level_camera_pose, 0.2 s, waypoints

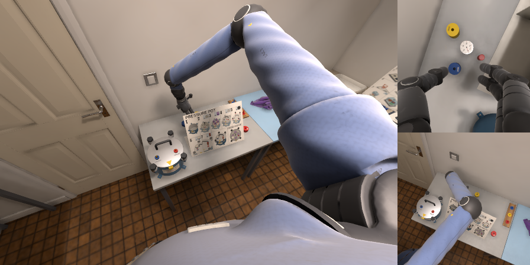R -83 763 800, 15 96 23, 66 8 -75, 68, tips 0 -46 176, 15 44 178, -15 44 178. Base. Head -19 50. Camera 909, 0 77 63, 100 0 0
R479691450515596523566508425068t500500500i500500500m500500500 B500500500 E500500

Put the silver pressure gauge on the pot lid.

R491698458507596529596502472068 E505500
